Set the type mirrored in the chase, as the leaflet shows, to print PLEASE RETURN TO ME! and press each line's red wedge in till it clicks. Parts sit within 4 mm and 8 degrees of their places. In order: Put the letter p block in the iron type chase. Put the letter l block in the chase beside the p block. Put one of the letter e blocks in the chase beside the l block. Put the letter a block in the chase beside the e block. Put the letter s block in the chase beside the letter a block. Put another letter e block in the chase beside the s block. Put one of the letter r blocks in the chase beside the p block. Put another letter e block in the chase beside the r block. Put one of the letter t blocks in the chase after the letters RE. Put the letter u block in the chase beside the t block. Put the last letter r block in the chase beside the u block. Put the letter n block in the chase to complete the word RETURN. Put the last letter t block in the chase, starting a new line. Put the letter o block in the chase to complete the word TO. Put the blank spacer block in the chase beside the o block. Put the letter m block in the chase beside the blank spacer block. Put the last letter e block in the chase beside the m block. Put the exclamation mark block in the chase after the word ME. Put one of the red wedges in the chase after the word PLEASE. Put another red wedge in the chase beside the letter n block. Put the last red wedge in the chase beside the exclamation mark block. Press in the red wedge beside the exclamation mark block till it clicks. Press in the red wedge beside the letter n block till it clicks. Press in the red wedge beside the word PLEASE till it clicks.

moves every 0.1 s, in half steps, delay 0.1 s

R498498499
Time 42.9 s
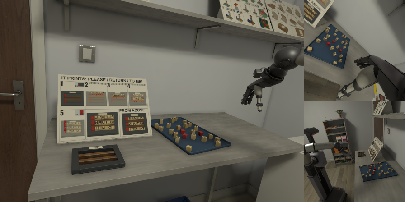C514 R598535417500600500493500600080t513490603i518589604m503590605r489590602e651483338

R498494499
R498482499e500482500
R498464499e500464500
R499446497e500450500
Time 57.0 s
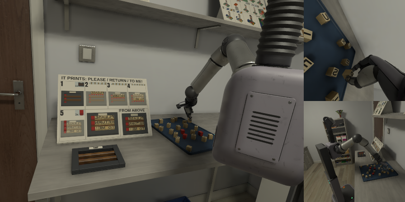C514 R562580502534594504486500599007t513525604i513553605m505537556r492534550e580479439

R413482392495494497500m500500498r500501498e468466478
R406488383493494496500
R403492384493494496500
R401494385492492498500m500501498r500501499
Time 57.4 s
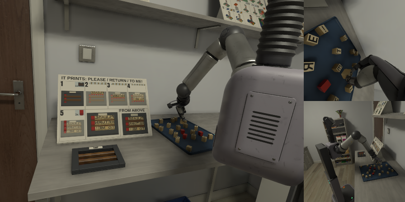C514 R546577482535593503483504598000t514532603i514545603m505537554r492535548e573474435

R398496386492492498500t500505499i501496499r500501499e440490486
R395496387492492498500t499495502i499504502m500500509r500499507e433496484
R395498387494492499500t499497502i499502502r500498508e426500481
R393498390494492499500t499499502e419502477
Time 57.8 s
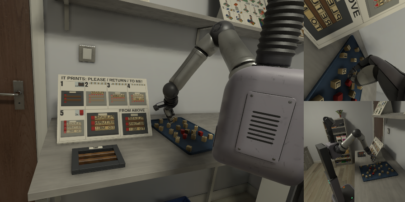C514 R525577460537593501478508597000t513531604i514546605m505537561r492534554e561472432

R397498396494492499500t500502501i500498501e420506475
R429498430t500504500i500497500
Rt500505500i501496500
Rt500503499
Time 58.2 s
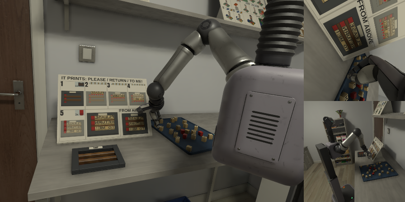C514 R514577449537593500475511596000t513534605i514544606m505537562r492534555e550473429

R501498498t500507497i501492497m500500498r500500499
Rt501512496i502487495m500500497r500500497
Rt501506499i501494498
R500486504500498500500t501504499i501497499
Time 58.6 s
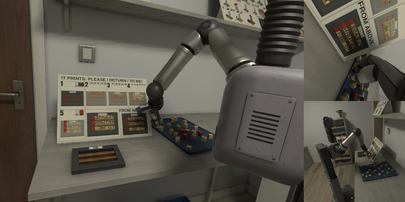C514 R514577449537593499475511596000t512535604i514543605m505537560r492534553e550473429

R506454523500494500500t501496500i500504501m500500501r500500501
R514428551498490499500t500487500i499513501m500500502r500500502
R522420585498482499500t500484500i498519500m500500503r500500503e592478511
R529430614496474498500i499514499e598496521
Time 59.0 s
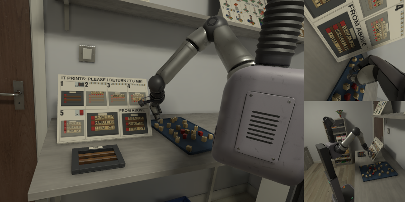C514 R516567457537593501469512594006t513526605i514553606m505537561r492533555e560469429

R533446632496470498500i499507499e593512530
R535460637496466498500e580524532
R537472634496466498500e569534533
R538478627499464497500e558540531
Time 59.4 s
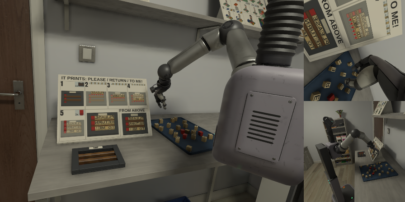C514 R523559484537593506450515585017t513518604i513560605m505537563r492534556e575472435

R537484620499464497500e549546531
R537488613500466496500e542550532
R534492605500466496500e533556531
R534496598502466496500
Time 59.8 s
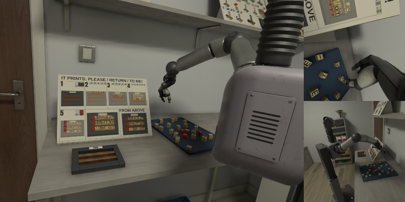C514 R529557505537592513433517572017t513518604i513560605m505537563r492534556e583481440

R533498591501464498500
R532498583501464498500
R533500574504464497500
R534502568504464497500
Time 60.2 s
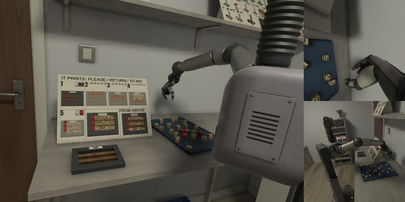C514 R534557518535592520421518558017t513518604i513560605m505537563r492534556e587491445

R534506559504464497500
R533506552504464497500
R534508546505462498500
R533510540505462498500
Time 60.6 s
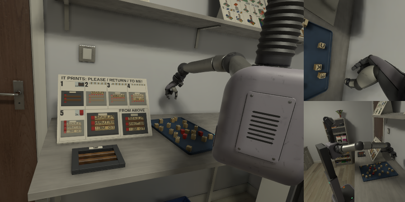C514 R541558530530591530409518537017t513518604i513560605m505537563r492534556e587500447

R535512532507460499500
R536514522506456501500
R540516510508450502500
R542520493510444503500
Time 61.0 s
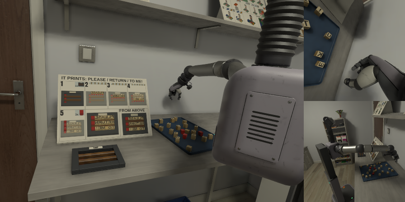C514 R546561534521590539403516515017t513518604i513560605m505537563r492534556e589507449

R547526468511436506500
R548532440511430508500
R547536409510428510500
R539538385510430515500e609626441
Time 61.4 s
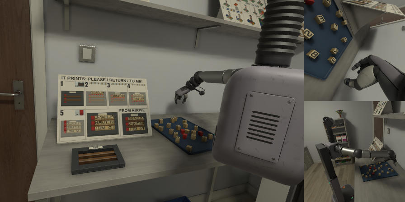C514 R554567526499587549404512476017t513518604i513560605m505537563r492534556e604518445

R536538367509436514500
R536534358509442514500
R534532353506446515500
R532532353504452514500
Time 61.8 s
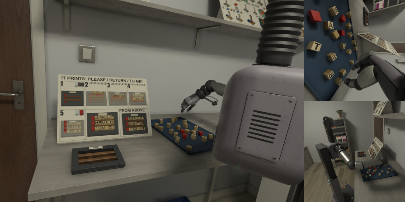C514 R559573502473583548418506443017t513518604i513560605m505537563r492534556e620539430

R527532362501458512500
R521530377499464511500e537548422
R514526398498470508500e526538435
R508522422499478506500
